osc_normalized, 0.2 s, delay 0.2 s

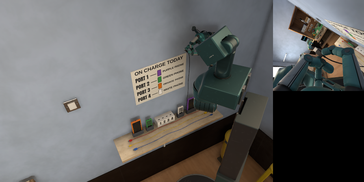R 310 -271 672, 50 80 -33, -15 -29 -95, 26, tips 0 30 106, 16 9 138, -14 8 138. Base. Camera -116 713 1285, 51 -57 -65, -81 -58 -12

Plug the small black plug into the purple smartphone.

[0.001, -0.011, 0.155, 0.014, -0.005, 0.009, 0.86, 0.000, 0.000, 0.000, 0.000, 0.000, 0.000, 0.000, 0.000, 0.000, 0.000, 0.000, 0.000]
